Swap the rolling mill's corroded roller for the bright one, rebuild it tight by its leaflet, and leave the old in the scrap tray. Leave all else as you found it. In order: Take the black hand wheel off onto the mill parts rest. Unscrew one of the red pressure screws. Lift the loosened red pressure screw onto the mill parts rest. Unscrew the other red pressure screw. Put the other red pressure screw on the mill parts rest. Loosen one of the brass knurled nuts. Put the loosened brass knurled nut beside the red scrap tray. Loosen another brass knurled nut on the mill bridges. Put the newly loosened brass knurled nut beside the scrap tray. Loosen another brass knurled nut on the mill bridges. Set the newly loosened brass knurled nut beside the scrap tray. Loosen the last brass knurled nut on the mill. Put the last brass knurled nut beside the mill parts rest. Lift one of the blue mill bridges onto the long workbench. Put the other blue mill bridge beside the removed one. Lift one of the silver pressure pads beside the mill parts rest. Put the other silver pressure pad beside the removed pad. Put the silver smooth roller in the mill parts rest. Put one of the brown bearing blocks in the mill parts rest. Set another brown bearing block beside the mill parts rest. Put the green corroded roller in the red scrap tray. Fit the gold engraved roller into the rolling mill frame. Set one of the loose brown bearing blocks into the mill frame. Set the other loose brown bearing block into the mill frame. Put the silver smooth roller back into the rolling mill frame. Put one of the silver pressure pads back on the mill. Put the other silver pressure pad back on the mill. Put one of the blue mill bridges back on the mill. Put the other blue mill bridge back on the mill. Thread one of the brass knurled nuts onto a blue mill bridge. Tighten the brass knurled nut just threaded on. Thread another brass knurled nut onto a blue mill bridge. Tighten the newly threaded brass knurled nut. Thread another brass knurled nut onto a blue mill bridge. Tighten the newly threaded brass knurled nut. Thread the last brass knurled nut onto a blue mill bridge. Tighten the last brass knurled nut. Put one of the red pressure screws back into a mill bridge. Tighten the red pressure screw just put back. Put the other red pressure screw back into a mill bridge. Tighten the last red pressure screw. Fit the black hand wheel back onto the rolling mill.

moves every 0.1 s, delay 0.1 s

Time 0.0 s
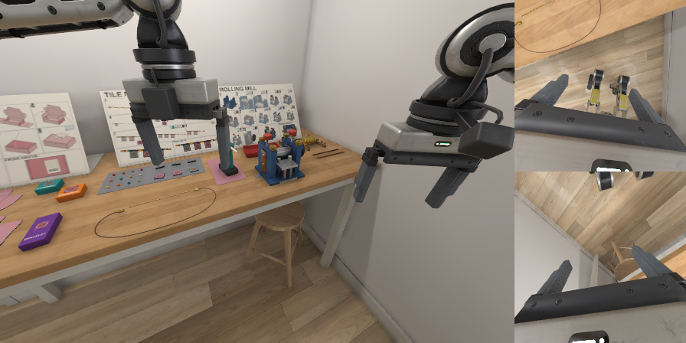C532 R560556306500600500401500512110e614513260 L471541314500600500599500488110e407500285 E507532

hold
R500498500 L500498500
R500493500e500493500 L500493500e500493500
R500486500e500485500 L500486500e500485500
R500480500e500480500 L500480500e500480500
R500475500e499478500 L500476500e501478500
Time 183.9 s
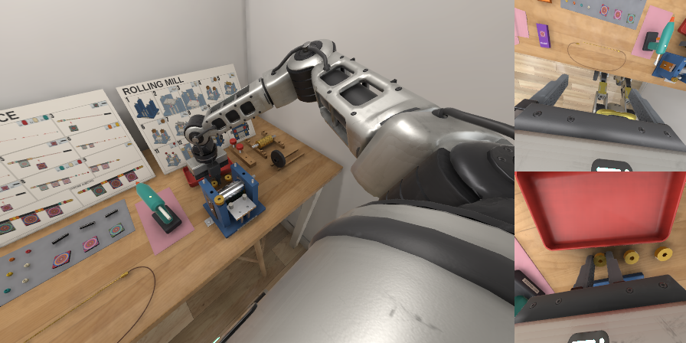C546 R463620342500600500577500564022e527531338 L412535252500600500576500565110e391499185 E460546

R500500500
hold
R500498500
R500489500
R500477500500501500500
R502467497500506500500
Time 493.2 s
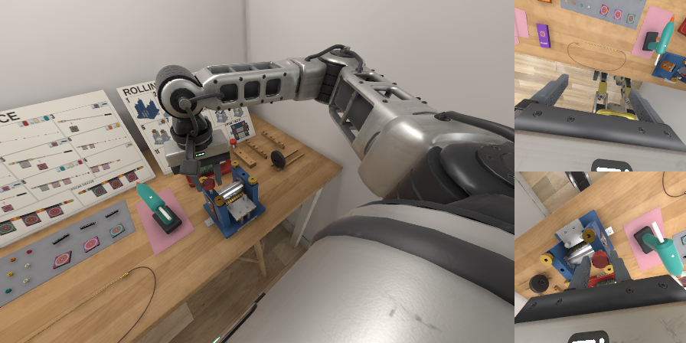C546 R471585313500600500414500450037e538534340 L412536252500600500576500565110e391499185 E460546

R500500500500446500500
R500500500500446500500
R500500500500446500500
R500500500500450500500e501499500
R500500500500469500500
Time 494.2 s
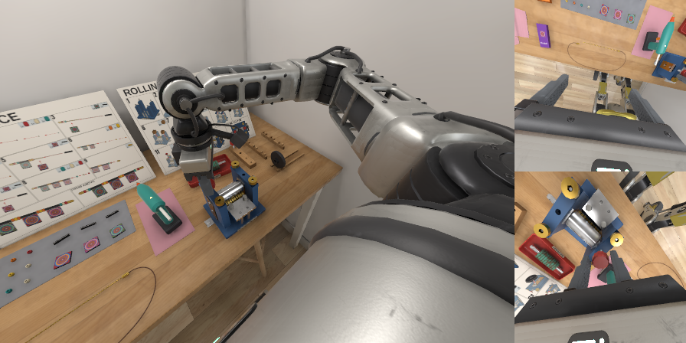C546 R471585313500600500502500400032e538534340 L412536252500600500576500565110e391499185 E460546

R500500500500553500500
R500500500500554500500e500498500
R500500500500554500500
R500500500500554500500
R500500500500554500500
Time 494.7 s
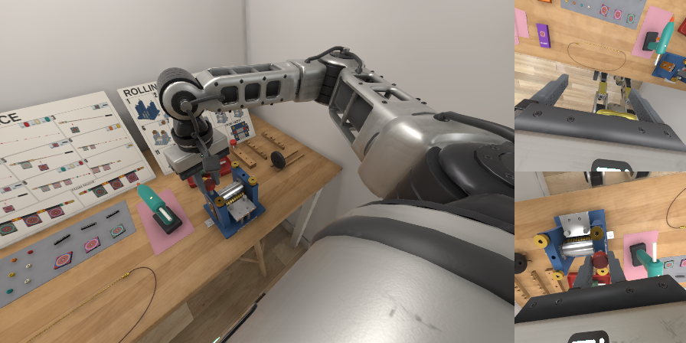C546 R471586313500600500423500437027e538534340 L412537252500600500576500565110e391499185 E460546

R500500500500554500500e500497500
R500500500500554500500
R500500500500554500500
R500500500500554500500
R500500500500554500500e501497500
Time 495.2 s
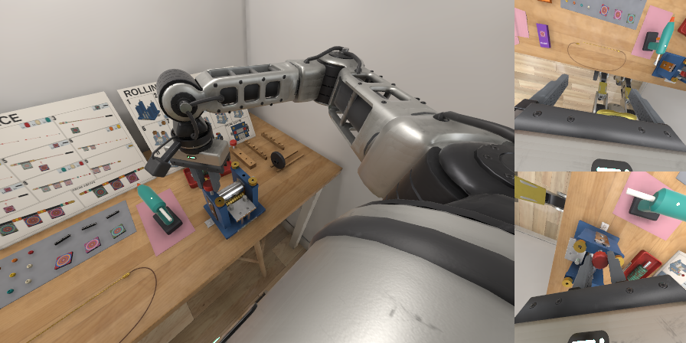C546 R471586313500600500405500532027e538534340 L412537252500600500576500565110e391499185 E460546

R500500500500554500500
R500500500500554500500
R500500500500554501500
R500500500500554501500
R500500500500554500500e500498500
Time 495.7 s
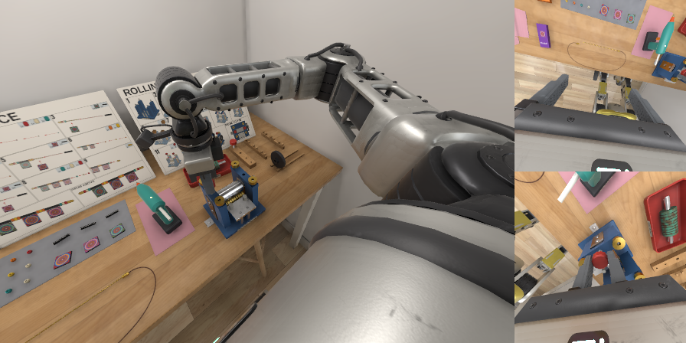C546 R471586313500600500478500597027e538533340 L412536252500600500576500565110e391499185 E460546

R500500500500554500500
R500500500500554500500
R500500500500554500500
R500500500500554500500e501496500
R500500500500554500500
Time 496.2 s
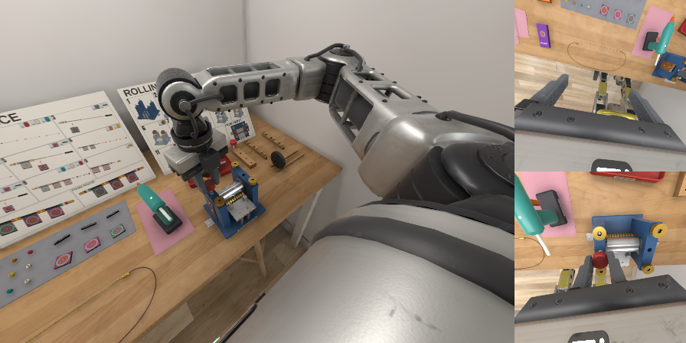C546 R471586313500600500571500570027e538533340 L412537252500600500576500565110e391499185 E460546

R500500500500554500500
R500500500500554500500
R500500500500554500500
R500500500500554500500
R500500500500554500500e501496500
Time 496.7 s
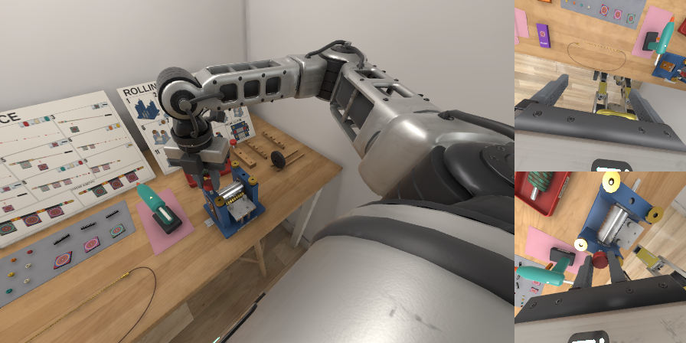C546 R471586313500600500594500467027e538532340 L412536252500600500576500565110e391499185 E460546

R500500500500551500500
R500500500500532500500
hold
hold
hold
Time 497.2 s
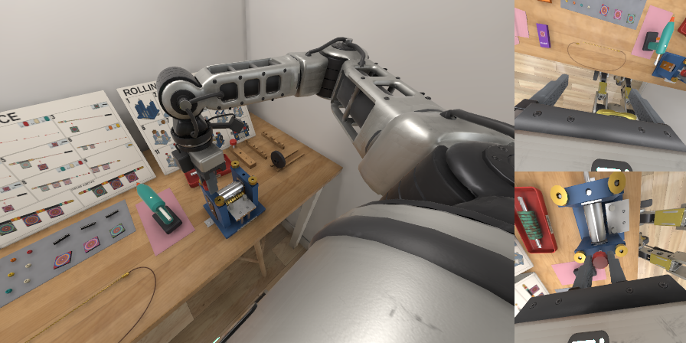C546 R471586313500600500568500427027e538531340 L412536252500600500576500565110e391499185 E460546

R500500500500478500510
R500500500500455500500
R500500500500447500500
R500500500501446500500
R500500500501446500500
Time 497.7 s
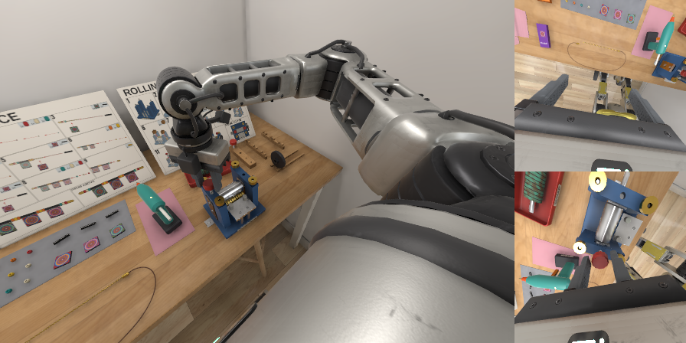C546 R471586313500600500598500481037e538532340 L412536252500600500576500565110e391499185 E460546

R500500500500446500500e501497500
R500500500500446500500
R500500501500446500500
R500500500500446500500
R500500500500446500500
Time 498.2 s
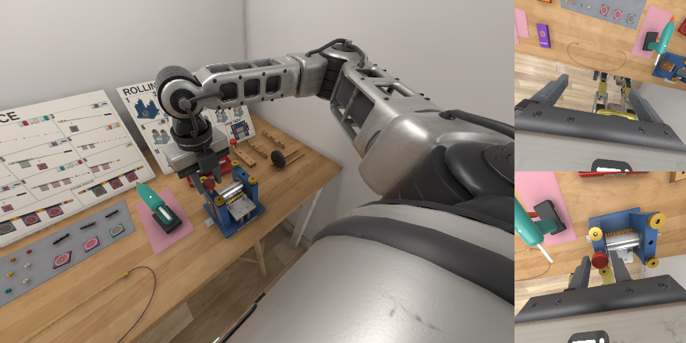C546 R471585313500600500568500573037e538531340 L412536252500600500576500565110e391499185 E460546

R500500500500446500500
R500500500500446500500
R500500500500446500500e500500500
R500500500500446500500
R500500500500446500500
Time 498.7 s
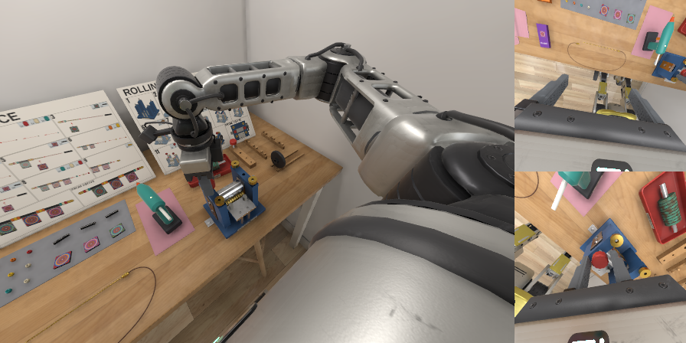C546 R471586313500600500473500596037e538533340 L412536252500600500576500565110e391499185 E460546

R500500500500446500500
R500500500500446500500
R500500500500446500500e501498500
R500500500500446500500
R500500500500446500500
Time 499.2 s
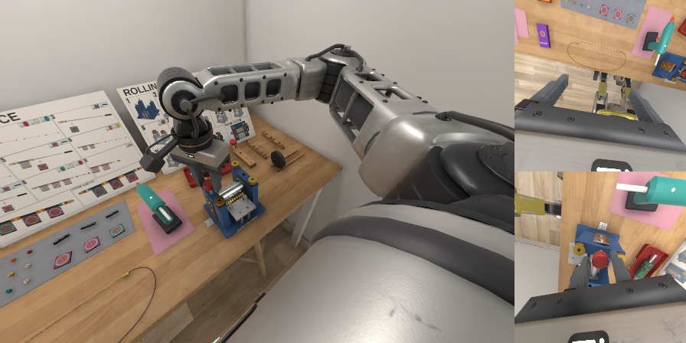C546 R471586313500600500404500528037e538533340 L412536252500600500576500565110e391499185 E460546

R500500500500446500500
R500500500501446500500
R500500500501447500500
R500500500500446499500e499499500
R500500500500446499500
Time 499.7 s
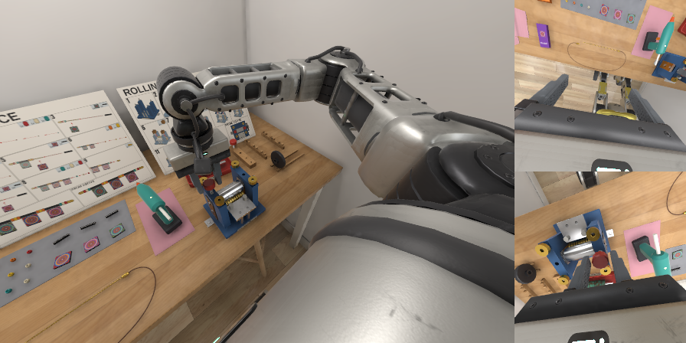C546 R471586313500600500425500433037e538534340 L412536252500600500576500565110e391499185 E460546

R500500500500446500500
R500500500500446500500
R500500500500450500500
R500500500500469500500
R500500500500489500500
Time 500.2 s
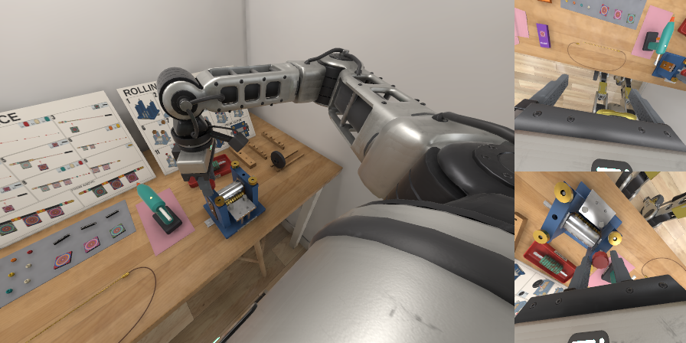C546 R471586313500600500511500401037e538535340 L412536252500600500576500565110e391499185 E460546

hold
hold
R500500500500523500464e500496500
R500500500500545500500
R500500500500553500500
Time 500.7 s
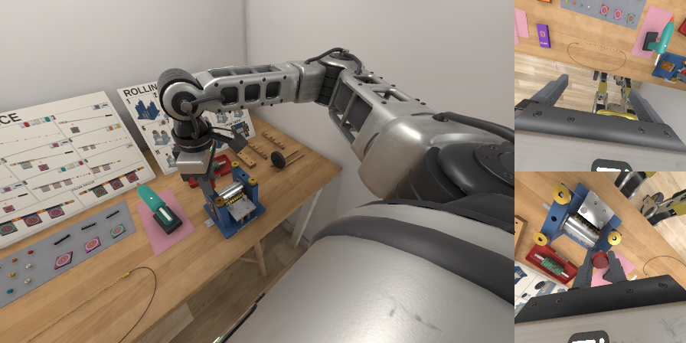C546 R471586313500600500492500400027e538535340 L412537252500600500576500565110e391499185 E460546

R500500500500554500500
R500500500500554500500
R500500501500554500500e500497500 Le501500500
R500500501500554500500
R500500501500554500500
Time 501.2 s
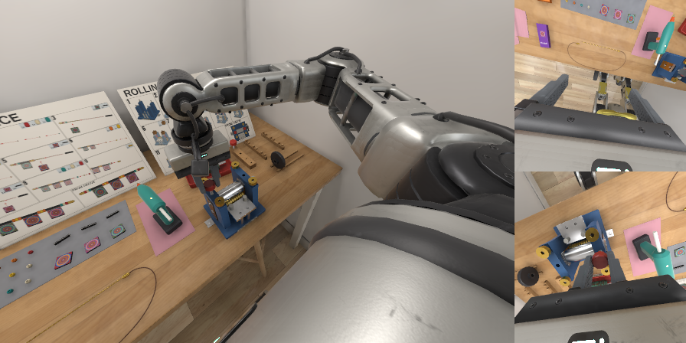C546 R471586313500600500411500454027e538534340 L412537252500600500576500565110e391499185 E460546

R500500501500554500500
R500500500500554500500
R500500500500554500500e501497500
R500500501500554500500
R500500501500554500500
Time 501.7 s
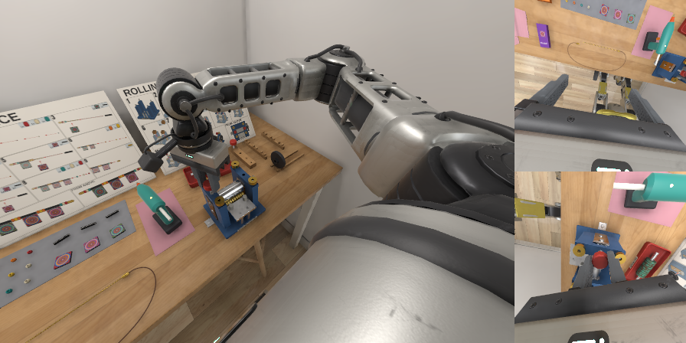C546 R471586313500600500419500559027e538533340 L412536252500600500576500565110e391499185 E460546

R500500501500554500500
R500500500500554500500
R500500500500554500500e501495500
R500500500500554500500
R500500500500554500500
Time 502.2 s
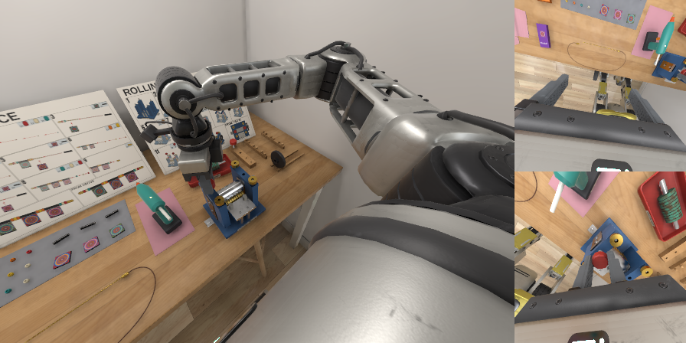C546 R471585313500600500498500600027e538532340 L412536252500600500576500565110e391499185 E460546

R500500500500554500500
R500499500500554500500
R500499500500554500500
R500499500500554500500
R500499500500554500500
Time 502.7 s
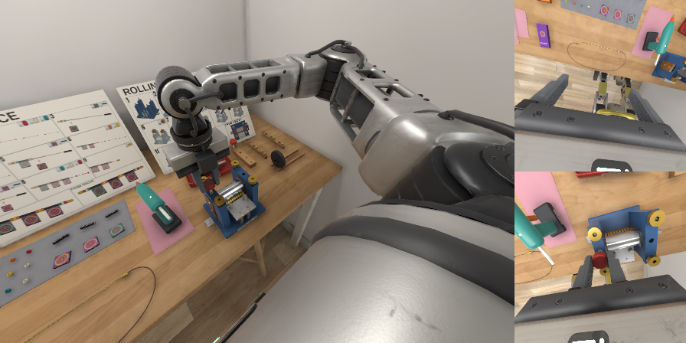C546 R471585313500600500584500555027e538532340 L412536252500600500576500565110e391499185 E460546

R500499500500554500500e501495500
R500499500500554500500
R500499500500554500500
R500499500500555500500
R500499500500551500500
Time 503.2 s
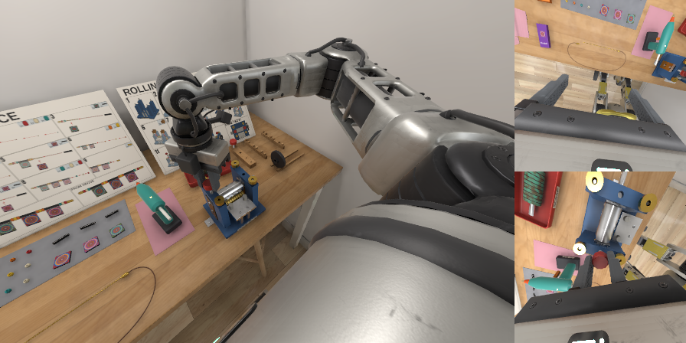C546 R471586313500600500590500457027e538531340 L412536252500600500576500565110e391499185 E460546

R500499500500531500500
R500499500500511500500
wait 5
R500498500
hold
hold
R500498500500478500510
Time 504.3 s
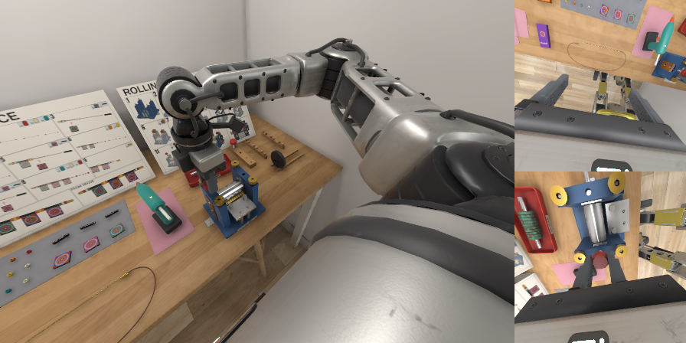C546 R471586313500600500568500427027e538531340 L412536252500600500576500565110e391499185 E460546

R500498500500455500500
R500499500500446500500e500498500
R500501500500446500500
R500500500500446500500
R500500500500446500500
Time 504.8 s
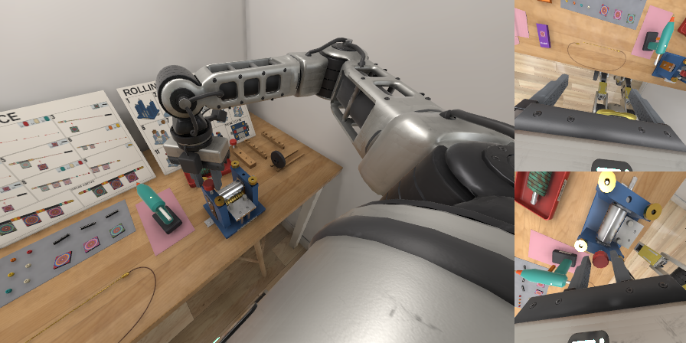C546 R471585313500600500600500491037e538531340 L412536252500600500576500565110e391499185 E460546

R500500500500446500500
R500500500501446500500
R500500500500446500500e500499500
R500501500500446500500
R500500500500446500500
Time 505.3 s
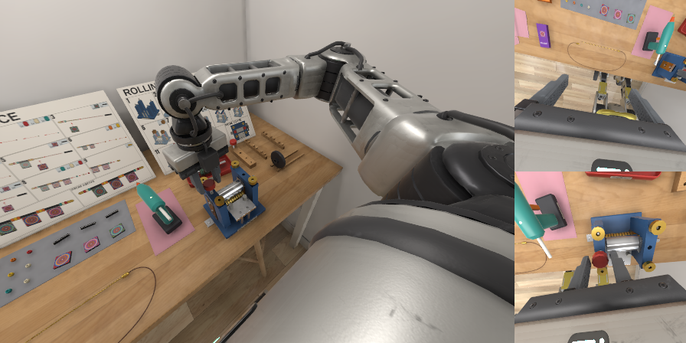C546 R471585313500600500560500580037e538532340 L412536252500600500576500565110e391499185 E460546

R500500500500446500500
R500500500500446500500
R500500500500446500500e500500500
R500500500500446500500
R500500500500446500500
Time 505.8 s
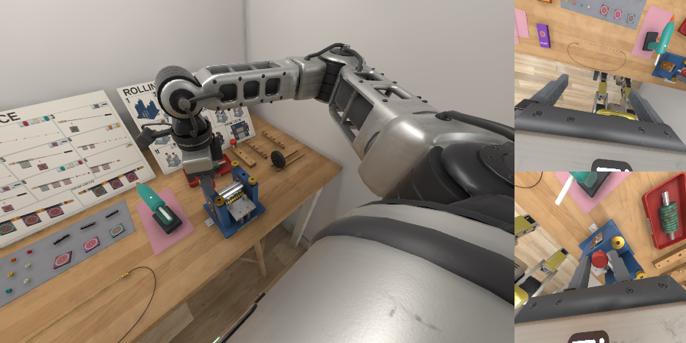C546 R471585313500600500464500593037e538533340 L412536252500600500576500565110e391499185 E460546

R500500500500446500500
R500500500500446500500
R500500500500446500500e501499500
R500500500500446500500
R500500500500446500500
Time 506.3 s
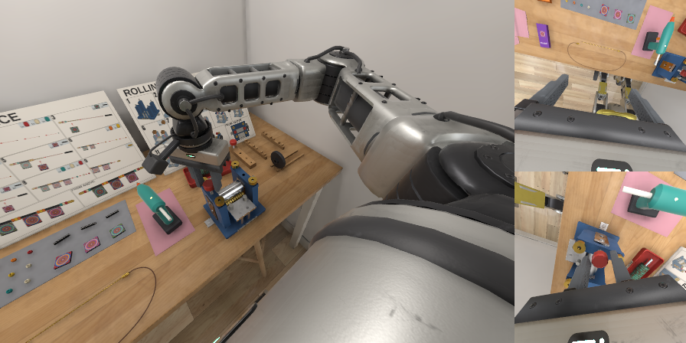C546 R471586313500600500402500518037e538534340 L412536252500600500576500565110e391499185 E460546

R500500500500446500500
R500500500500447500500
R500500500500447500500e501499500
R500500500500446500500
R500500500501446500500
